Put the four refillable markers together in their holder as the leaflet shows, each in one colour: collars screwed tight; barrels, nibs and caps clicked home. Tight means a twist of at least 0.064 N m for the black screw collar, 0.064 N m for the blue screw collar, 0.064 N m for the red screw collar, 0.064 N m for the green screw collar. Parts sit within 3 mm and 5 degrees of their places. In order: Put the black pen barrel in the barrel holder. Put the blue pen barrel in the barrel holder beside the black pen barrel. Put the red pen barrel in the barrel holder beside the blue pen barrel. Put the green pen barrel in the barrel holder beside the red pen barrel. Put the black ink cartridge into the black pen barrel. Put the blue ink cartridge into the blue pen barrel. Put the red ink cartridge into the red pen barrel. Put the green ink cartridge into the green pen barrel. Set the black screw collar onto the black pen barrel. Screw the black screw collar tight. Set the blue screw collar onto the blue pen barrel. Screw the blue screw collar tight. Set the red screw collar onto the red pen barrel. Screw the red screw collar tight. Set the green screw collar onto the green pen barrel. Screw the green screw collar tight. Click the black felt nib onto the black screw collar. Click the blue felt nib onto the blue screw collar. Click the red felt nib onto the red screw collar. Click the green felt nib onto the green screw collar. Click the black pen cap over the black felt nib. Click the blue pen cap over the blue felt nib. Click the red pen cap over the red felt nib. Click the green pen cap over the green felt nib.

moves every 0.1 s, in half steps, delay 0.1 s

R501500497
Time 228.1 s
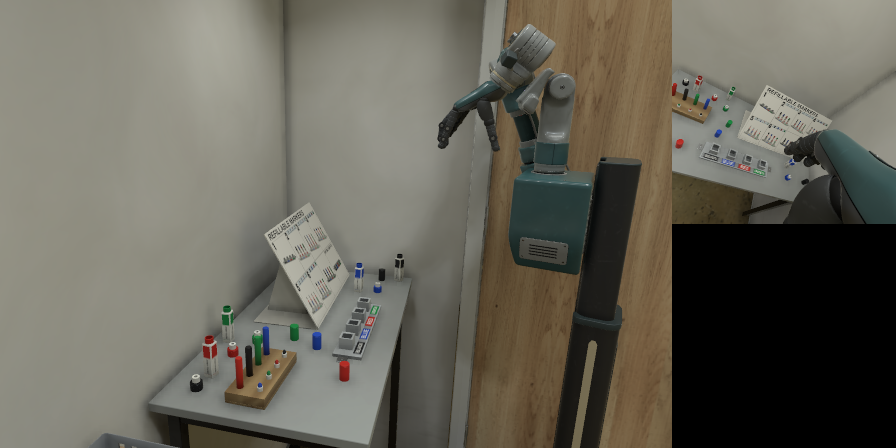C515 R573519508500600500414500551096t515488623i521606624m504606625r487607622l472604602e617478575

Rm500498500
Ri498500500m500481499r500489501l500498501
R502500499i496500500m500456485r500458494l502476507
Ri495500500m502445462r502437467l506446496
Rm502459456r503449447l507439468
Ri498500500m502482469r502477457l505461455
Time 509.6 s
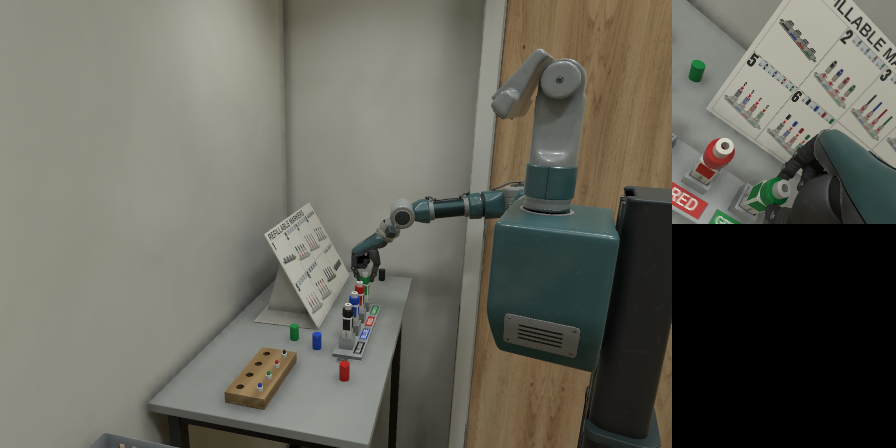C515 R522622572502600501403501525013t515526625i516563625m507545570r490541562l478541556e625561551

Rt500496500i499505500
Rt494498500i506503500
Rt487503500i513498500
Rt484507500i515494500
Rt489508499i510492499
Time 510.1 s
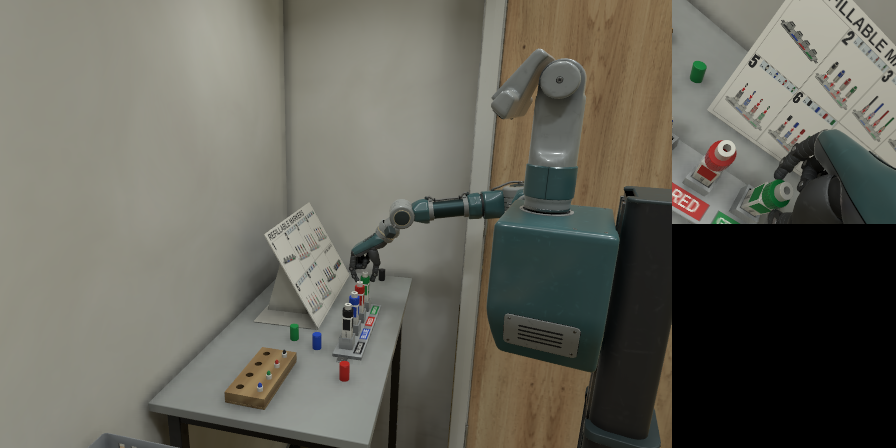C515 R521622572502600501403501525012t502527625i529563626m507545570r490541562l478541556e624561551

Rt499510499i502490498
Rt508514498i494486496
Rt512516498i491484495
Rt513509499i492487496
Rt513509499
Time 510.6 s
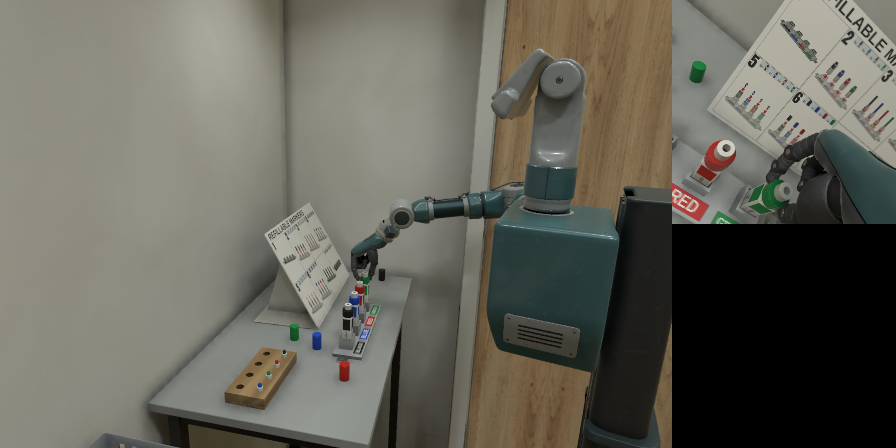C515 R521622572502600501403501525003t503534624i529558625m507545570r490541562l478541556e624561551

Rt513509498i493487494
Rt513511497i493487494
Rt513513495i493486493
Rt513514495i494486494
Rt512516495i495485494
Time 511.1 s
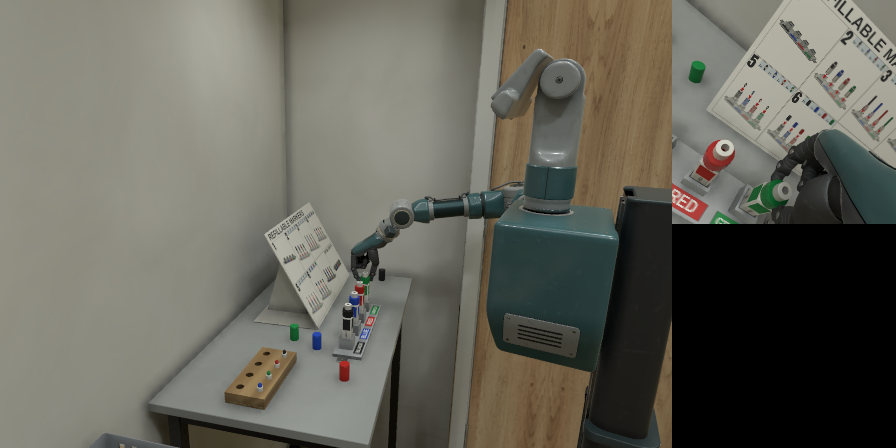C515 R521622572502600501403501525009t509529624i522561625m507545570r490541562l478541556e625561551

Rt511517495
Rt510518494
Rt504499499i497502500
Rt503496499i498505500
Rt501496500i498506500
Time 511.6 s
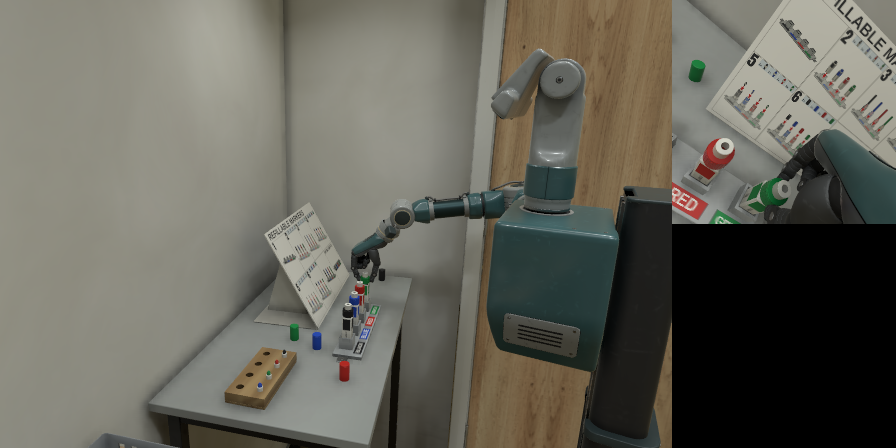C515 R522622572502600501403501525015t516525624i515563625m507545570r490541562l478541556e625561551

Rt496498500i503504500
Rt489501500i510500500
Rt484506500i515495500
Rt486508500i514493500
R501500497t494509500i505491499
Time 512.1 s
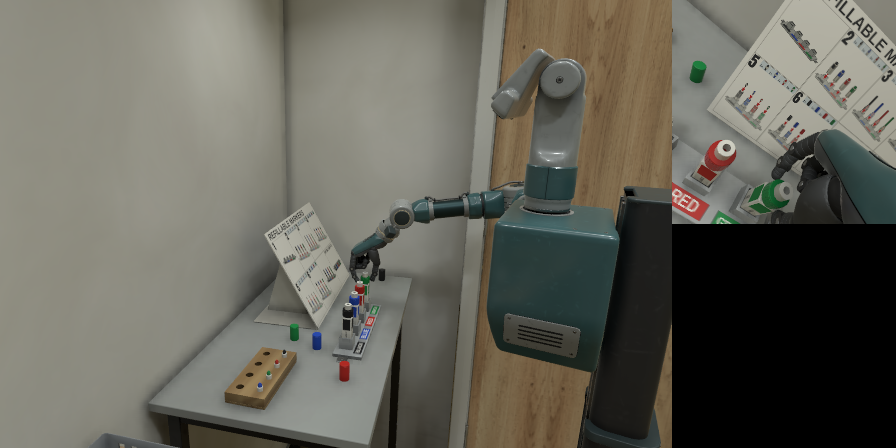C515 R521622572502600501403501525012t501527624i530563626m507545570r490541562l478541556e624561551

Rt505513499i496487497
Rt512516498i491484495
Rt514510499
Ri493488495
Rt514509498i493487495
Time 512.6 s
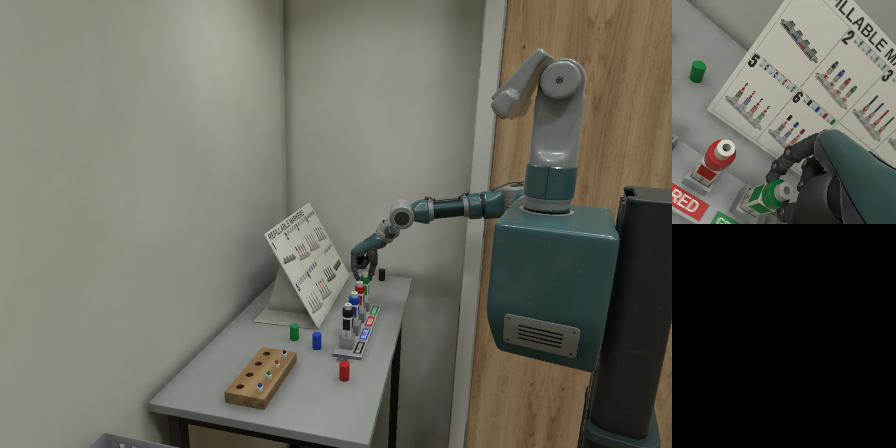C515 R521622572502600501403501525004t504533625i529558625m507545570r490541562l478541556e624561551

Rt513511497i492487494
Rt513512496
Rt513514495i493486493
Rt513515494i494486493
hold
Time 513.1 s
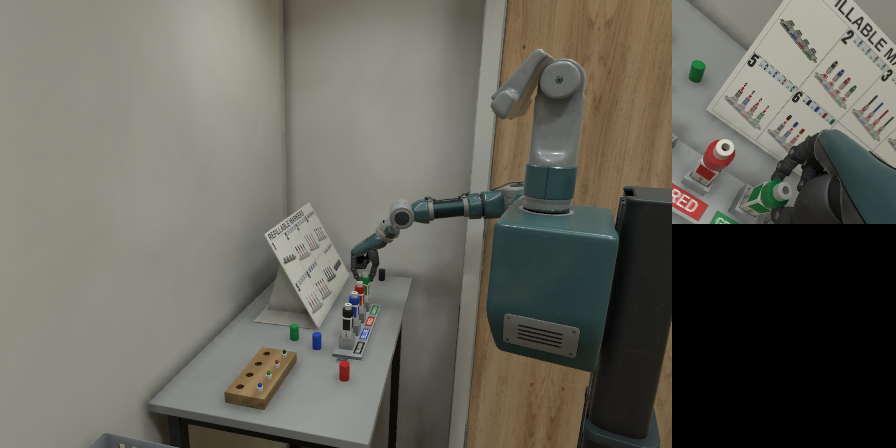C515 R521622572502600501403501525011t512528624i519561625m507545570r490541562l478541556e625561551

Rt511518494i498484494
Rt504500500i498501501
Rt502498500i498504501
Rt501496500i499505500
Rt498497499i501504499
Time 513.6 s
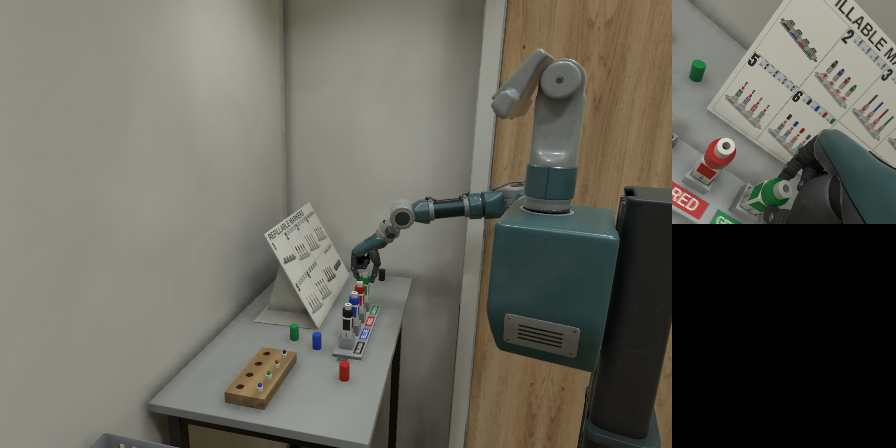C515 R521622572502600501403501525016t516524625i515565625m507545570r490541562l478541556e625561551

Rt492499500i508502500
Rt486504500i514497500
Rt485507500i515493500
Rt491509500i509492500
Rt501511499i499489498
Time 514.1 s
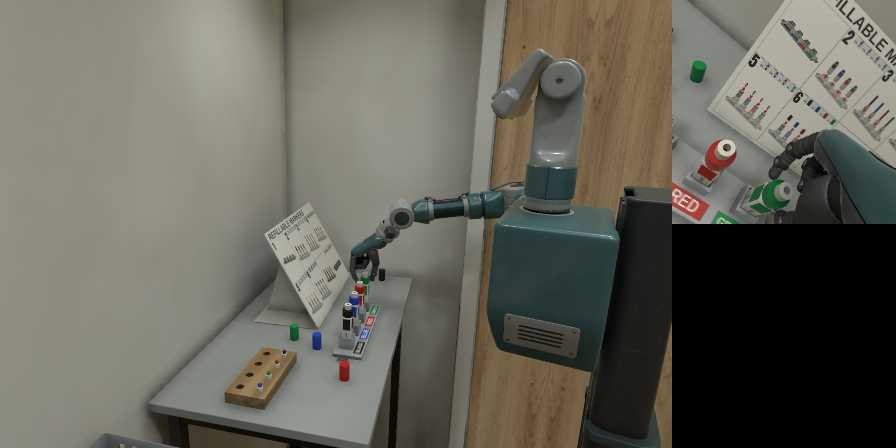C515 R521622572502600501403501525007t500530624i532560625m507545570r490541562l478541556e624561551

Rt509515499i492485496
Rt512515497i490484494
Rt513509499i492487495
Rt514509498i494488495
Ri494487494
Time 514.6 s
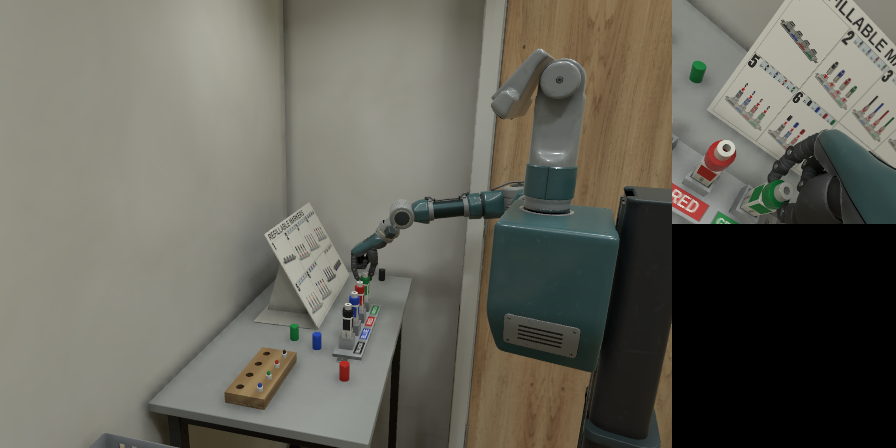C515 R521622572501600501403501525005t505532625i527558626m507545570r490541562l478541556e624561551

Rt513512497
Rt513513495i493486493
Rt513514495i493486494
Rt513515495
Rt513516495
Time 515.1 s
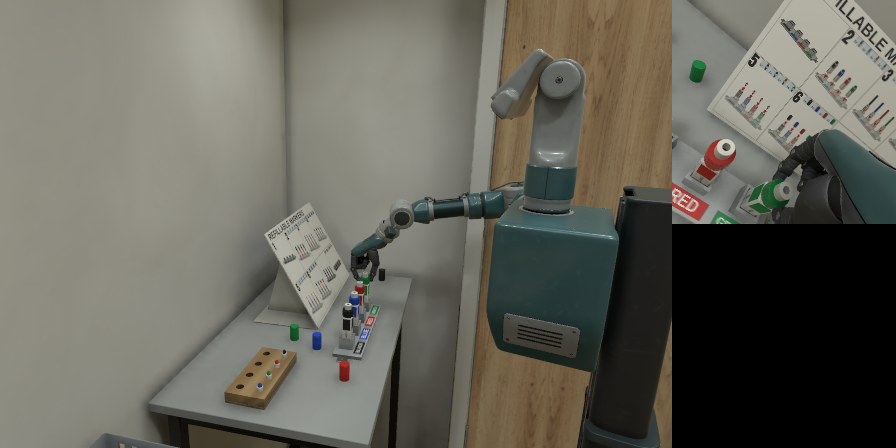C515 R521622572502600501403501525010t509529624i518561625m507545570r490541562l478541556e624561551

hold
Rt508497500i497503500
Rt507495500i497506500
Rt506495500i498506500
Rt498498500i505503500
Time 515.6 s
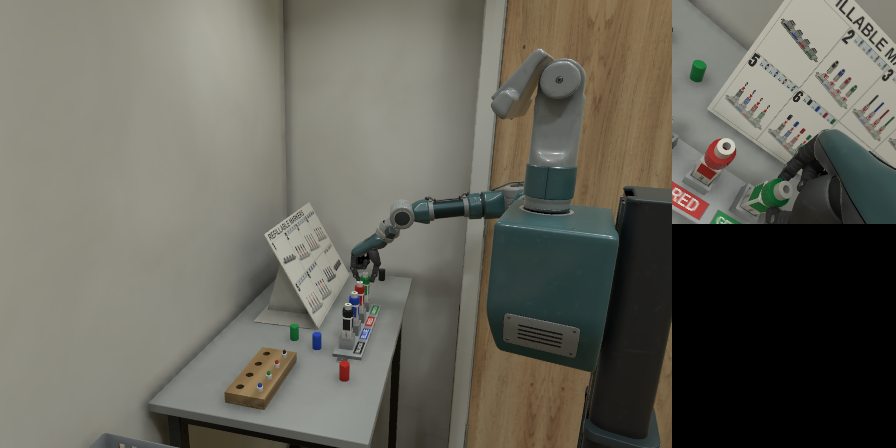C515 R522622572502600501403501525017t516524624i515566625m507545570r490541562l478541556e625561551

Rt488502500i511499500
Rt484506500i515494500
Rt487508500i511492500
Rt497510500i504491499
Rt507513499i495487497
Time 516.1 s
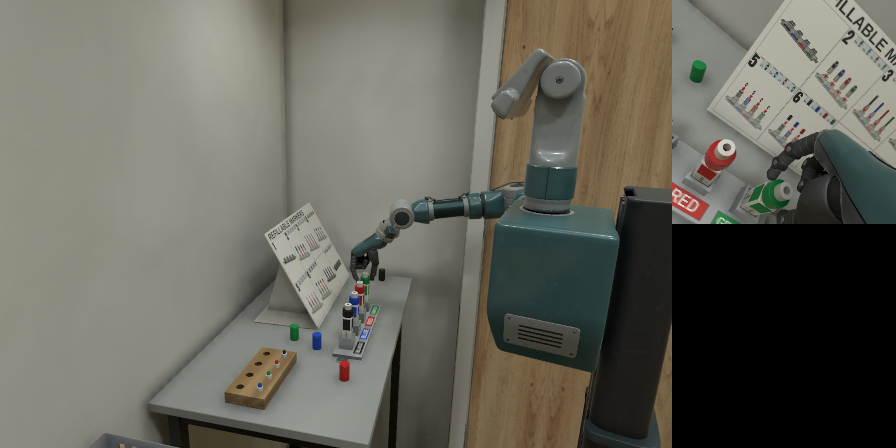C515 R521622572502600501403501525007t499531624i531559625m507545570r490541562l478541556e624561551

Rt512516498i491484495
Rt514509499i492487496
Ri493487495
Rt514509498i493487494
Rt514510497
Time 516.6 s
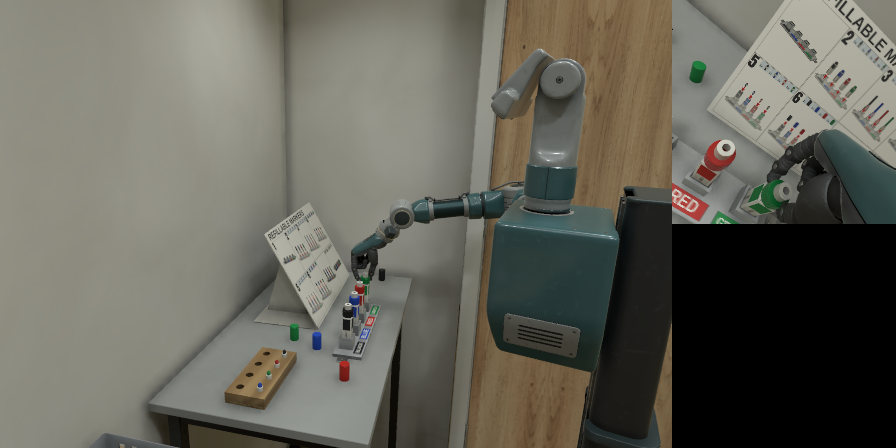C515 R521622572502600501403501525004t504533624i527558626m507545570r490541562l478541556e624561551

Rt515511496i493487493
Rt515512496i493487494
Rt516513496i493486494
Rt516513496
hold
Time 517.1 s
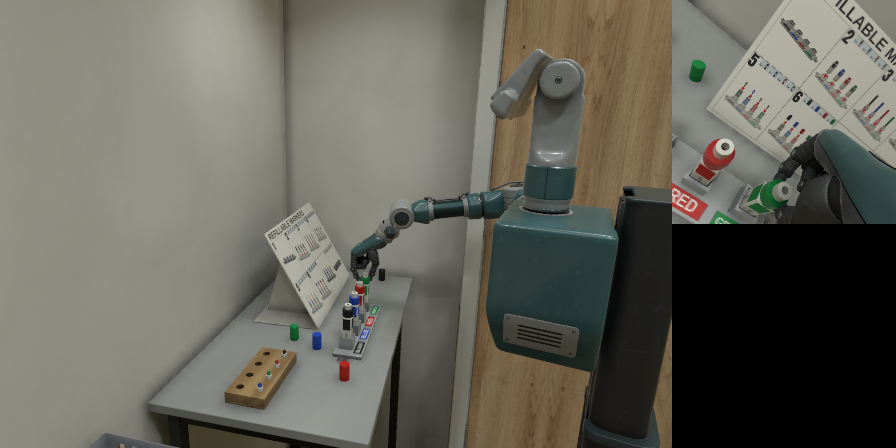C515 R521622573502600501403501525005t508533623i517560625m507545570r490541562l478541556e625561551

Rt509511496i500487495
Rt509503499i499495498
Rt509492501i498505500
Rt509490502i499508501
hold
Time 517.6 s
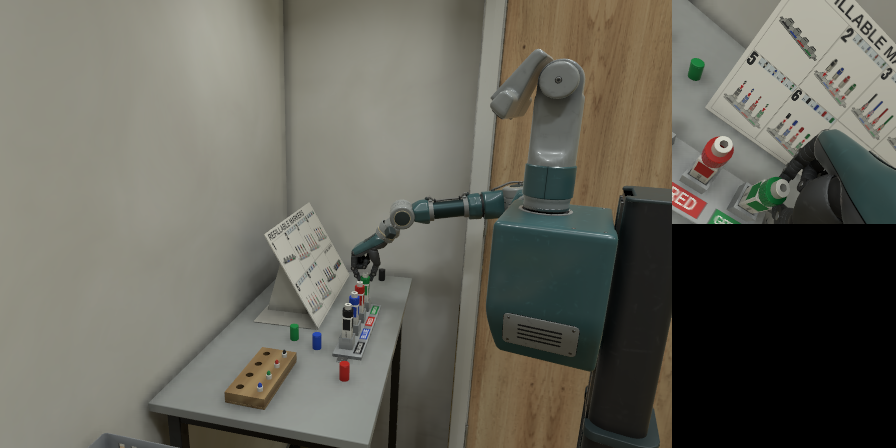C515 R522622572502600501403501525016t515524624i515565625m507545570r490541562l478541556e625561551

Rt503497500
Rt499499500
Ri501500500
Rt500501500i500501500m500500501
Rt499502500i500502500m499500502r500499503l500500501
Rl500500502
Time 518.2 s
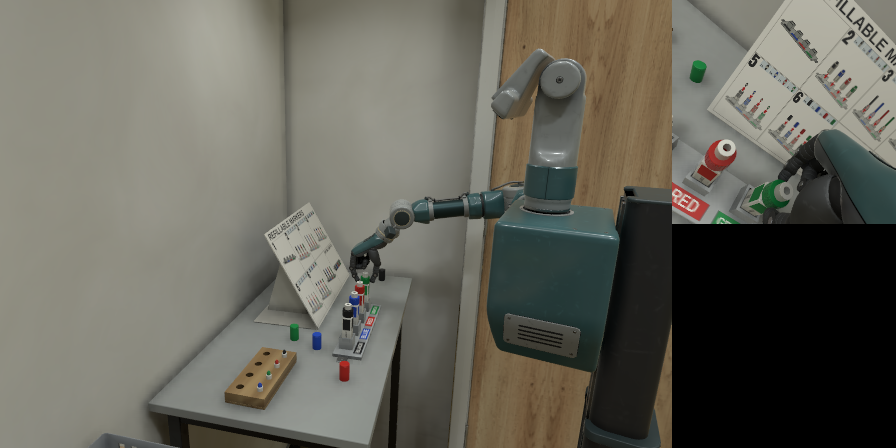C515 R521622572502600501403501525019t516523624i515568625m507545570r490541562l478541556e624561551

Rt499499500i500503500m499500502r500499503
Rt499497500i499503500
Rl500500501
Rt500499500i500502500m500499501
R501496497i500501500l501499501
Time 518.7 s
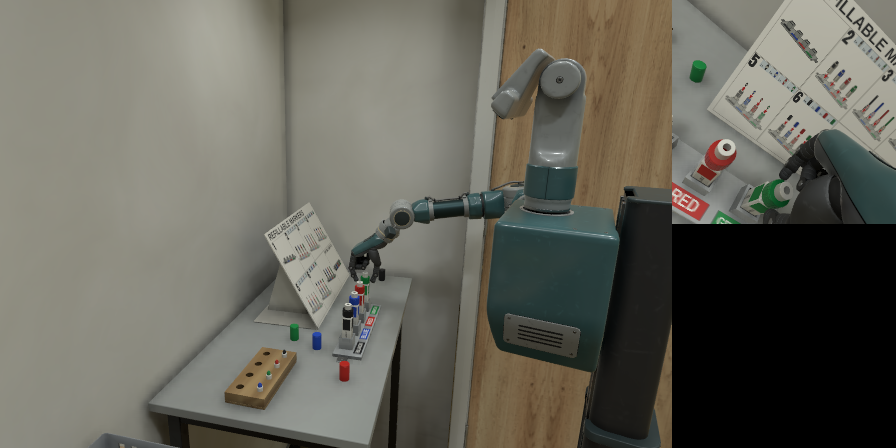C515 R521622572502600501403501525022t515521624i515572625m506544573r490540566l478540558e624561551

R501476497e503488501
R501454497m500499501
R501452497l500499501
R501468497
R501482497
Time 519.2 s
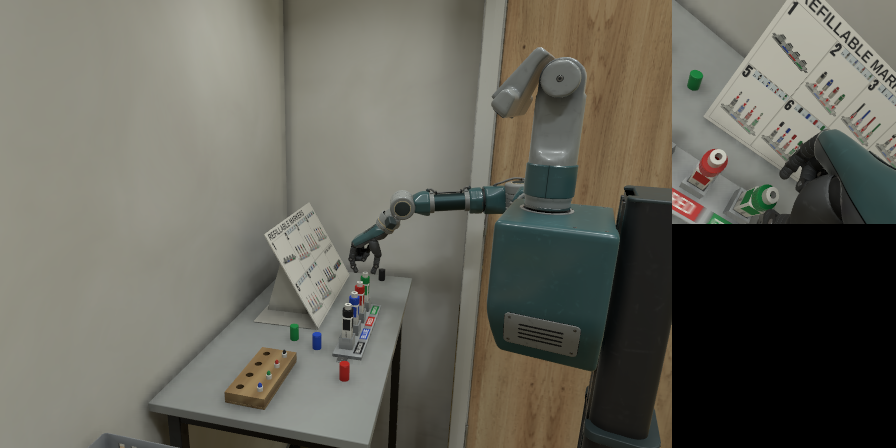C515 R521614572502600501403501525022t515521624i515572625m506543574r490540566l478539560e625558551

hold
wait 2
Rt500499500i500501500
Rt500493501i500509501
Rt500482501i500521501
Rt500473500i500527499
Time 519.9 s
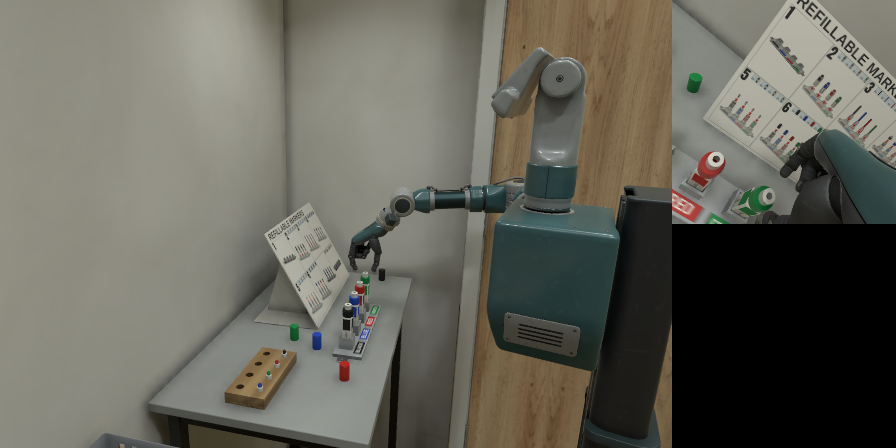C515 R521613572502600501403501525041t515510626i515587627m506543574r490540566l478539560e625558551

Rt500474498i500524497
hold
Rt500493498
hold
hold
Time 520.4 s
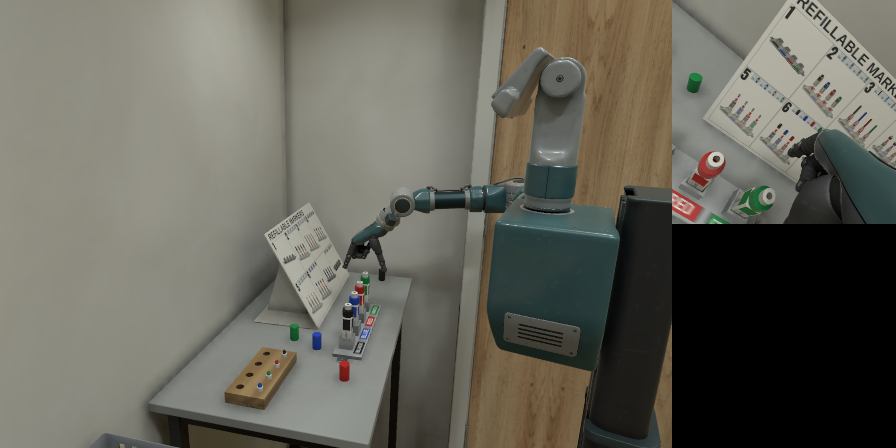C515 R521613572502600501403501525072t515488623i515606624m506543574r490540566l478539560e625558551

R489492481t500509501i500495501
R474486462t500514502i500490502
R456490435t500515499i500489501
R444500419t500512494i500487497
R439508411t500511487i500488491
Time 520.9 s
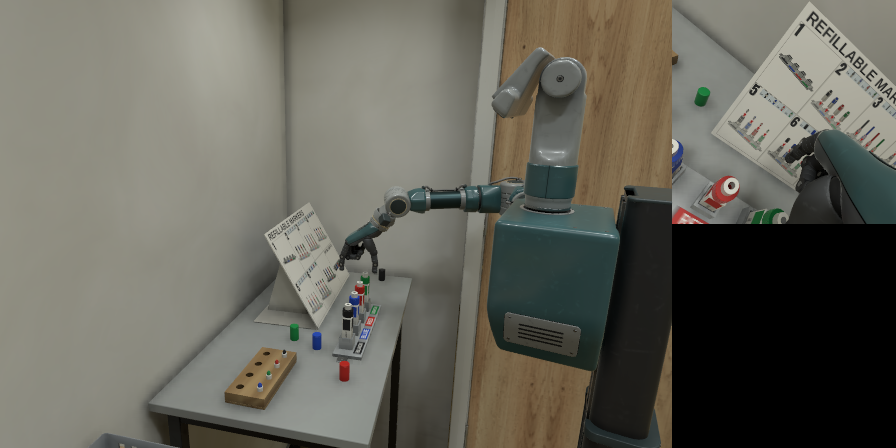C515 R512612559502600501403501525044t515507621i515589624m506543574r490540566l478539560e619559552

R438508409501500502500t501510484i500487484
R438508409t501509488i501489486e437506508
R437510407t501511493i501490491e426506505
R437510407t501510498i502490498e419506502
R437510407498498501500t501505499i501495499
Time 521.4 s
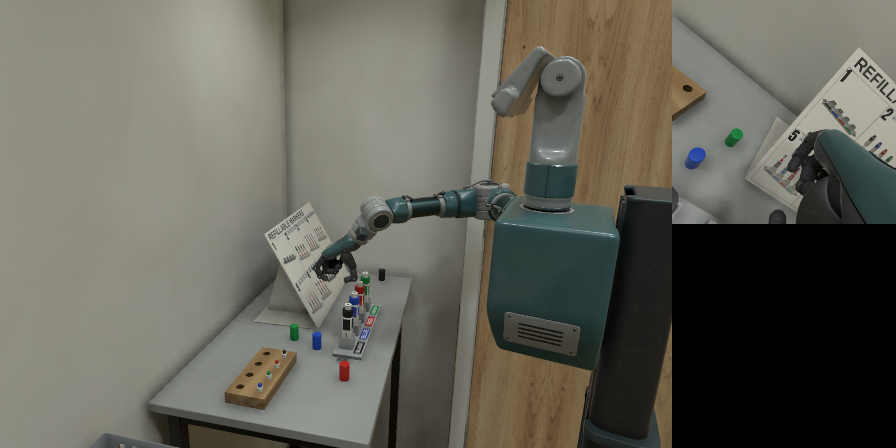C515 R497615538501600501403501525021t516522606i517572608m506543574r490540566l478539560e600561554

R438508409i500495500
R438508409i500497500
R438508409i500497500
R438510409501500502500t500503500e407510474
R439518411t500502500
